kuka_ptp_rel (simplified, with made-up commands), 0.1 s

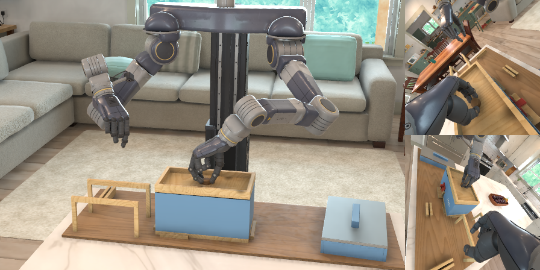R joints 64 45 -51 109 67 -98 -26, 438 -253 217, 1 1 -100, 70 72 1, 17, tips 15 25 125, 15 69 126, 6 44 74, -10 41 66, -22 39 60. L joints 22 65 -65 66 88 -79 -59, 538 32 159, 2 -1 -100, 6 100 -1, 14, tips 15 -33 123, 24 -63 125, 5 -61 124, -10 -43 56, -22 -42 51. Torso joints 734. Base. Camera 2057 288 792, -94 -17 -31, -18 98 1

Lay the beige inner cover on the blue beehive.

R: GRIP(17.1)
L: PTP_REL {A1 0.00, A2 -0.11, A3 0.00, A4 -0.20, A5 -0.04, A6 0.06, A7 -0.24}
L: GRIP(0.2)
L: SET_thumb({thumb_x -0.1, thumb_y 1.1, thumb_z 0.4})
